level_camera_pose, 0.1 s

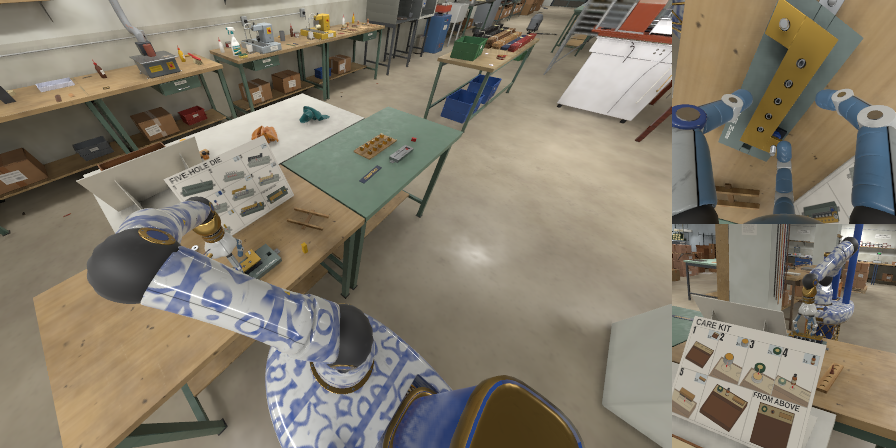R -353 675 394, 3 100 -6, -73 6 68, 71, tips 0 -43 147, 37 22 147, -38 22 147. Base. Camera 761, 0 76 65, 100 0 0
R412669348503600494427506568071t500500500i500500500m500500500 B500500500

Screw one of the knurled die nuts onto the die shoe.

R411666350498600500424499565058t500509500i492496500m508495500
